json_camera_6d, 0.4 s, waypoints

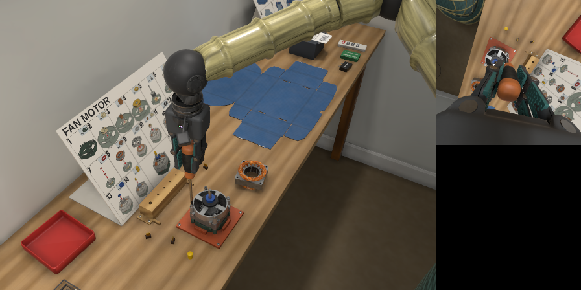R -64 30 970, -2 72 69, -93 -26 24, 27. Camera 921, 0 -74 -68
{"arm": {"position": [-0.064, 0.030, 0.970], "rotation": [-0.355, 0.638, -0.683, -0.935, -0.260, 0.243], "gripper": 0.027}}

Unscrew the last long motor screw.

{"arm": {"position": [-0.064, 0.036, 0.974], "rotation": [0.004, 0.684, -0.730, -1.000, -0.015, -0.020], "gripper": 0.000}}
